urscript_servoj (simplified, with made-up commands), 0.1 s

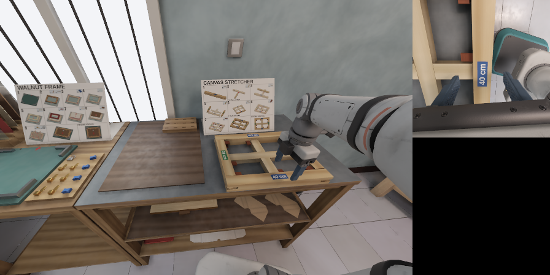R joints 9 -11 118 0 73 60, 381 -51 87, -1 0 -100, -93 -36 1, 76. Torso joints 255. Base. Camera 9 166 461, 79 15 -60, 18 -98 0
servoj([0.1550, -0.1899, 2.0627, -0.0046, 1.2748, 1.0437])
rq_move(79)
set_torso([0.255])
set_base([0.000, 0.000, 0.0000])

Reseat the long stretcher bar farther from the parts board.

servoj([0.1405, -0.2032, 2.0719, 0.0046, 1.2815, 1.1428])
